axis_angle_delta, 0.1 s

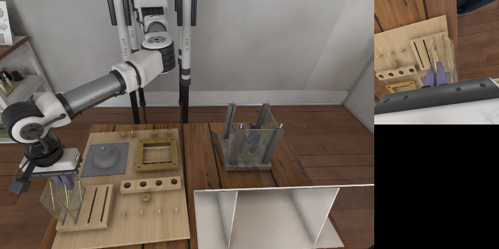R 859 -215 147, 0 0 -100, 4 -100 0, 3. Base. Camera 1183 65 646, -74 8 -67, 8 100 3

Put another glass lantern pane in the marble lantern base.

position: 0.0 0.0 0.4; rotation: -0.43 -0.33 0.84 0.1; gripper: 0.0
base: 0.0 0.0 0.0
